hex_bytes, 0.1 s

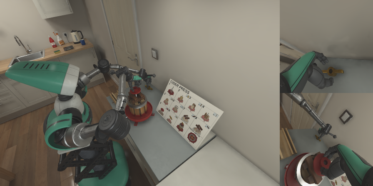R -101 554 721, 1 100 0, 48 0 88, 32, tips 16 24 124, 24 71 125, 6 71 125, -10 42 56, -22 42 51. L 2 770 1044, 0 100 0, -33 0 -94, 54, tips 15 -12 124, 24 -81 125, 6 -81 125, -10 -40 66, -22 -39 60. Base. Camera 831, -7 64 76, 99 11 0

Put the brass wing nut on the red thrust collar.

800800823800800800D158008008008008008008008008008008008008008008008008008008008008006FB800800800800800800800800800800800800800800800800800800
